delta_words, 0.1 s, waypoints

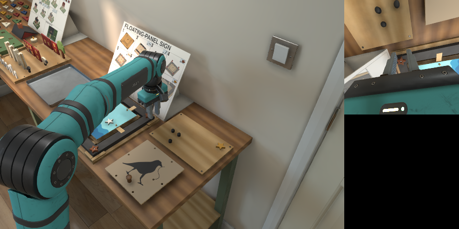R -68 757 855, 0 100 -1, -71 -1 -70, 26. Base. Camera 1642, 0 67 75, 100 0 0

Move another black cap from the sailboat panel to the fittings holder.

R left 96 up 1 away 38 tipaway 1 tipleft 1 B501501500
